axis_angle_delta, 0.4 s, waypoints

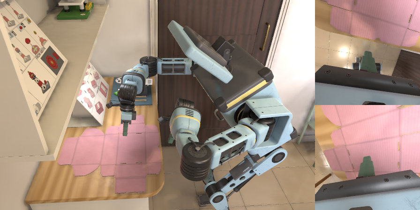R 583 -25 88, 16 23 -96, -11 -96 -25, 0. L 378 59 77, 23 -11 -97, -16 -98 7, 0. Base. Camera 631 908 915, -18 -79 -58, -98 22 0

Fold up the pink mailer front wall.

right position: -0.3 0.0 -4.5; rotation: 0.27 -0.50 -0.82 0.7; gripper: 0.0
left position: -0.3 -0.4 -2.2; rotation: 0.14 -0.98 -0.10 3.3; gripper: 0.0
base: 0.0 0.0 0.0
